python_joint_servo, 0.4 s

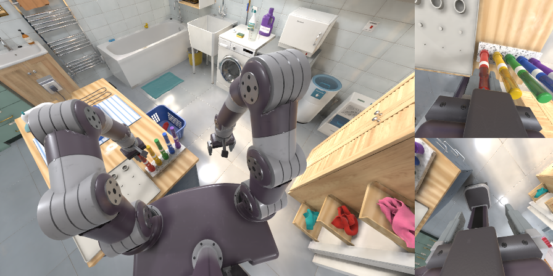R joints -10 16 7 137 0 20 10, 319 -145 271, 0 0 -100, 0 -100 0, 94. L joints 11 14 45 95 0 27 24, 395 258 206, -1 0 -100, 58 -81 -1, 23. Torso joints 888. Base. Camera 10 -14 890, 53 -11 -84, -21 -98 0
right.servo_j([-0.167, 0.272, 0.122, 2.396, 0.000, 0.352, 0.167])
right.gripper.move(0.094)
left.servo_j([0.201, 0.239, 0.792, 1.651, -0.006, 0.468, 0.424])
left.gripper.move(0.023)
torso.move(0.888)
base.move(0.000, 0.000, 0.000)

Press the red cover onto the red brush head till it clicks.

right.servo_j([-0.168, 0.271, 0.123, 2.397, -0.001, 0.351, 0.168])
left.servo_j([0.201, 0.247, 0.795, 1.647, -0.006, 0.462, 0.423])
left.gripper.move(0.000)
